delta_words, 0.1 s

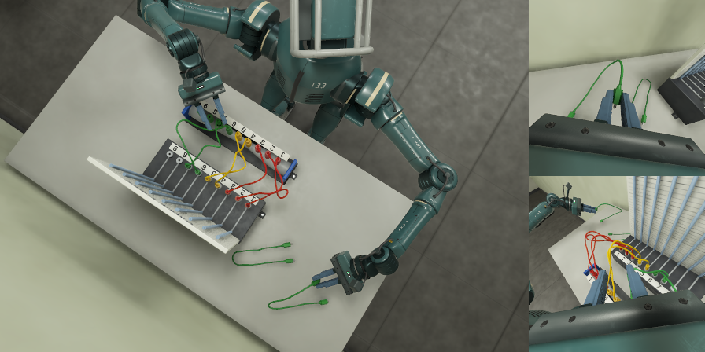R -134 856 261, 30 61 -73, -93 1 -38, 34. L 162 1023 -188, -80 49 -36, -41 0 91, 15. Base. Camera 1187, 0 99 13, 100 0 0

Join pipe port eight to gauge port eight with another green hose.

R right 0 tipaway 0 L right 8 up 52 away 18 tipnear 4 cw 2 tipleft 11 close 15 B500500500
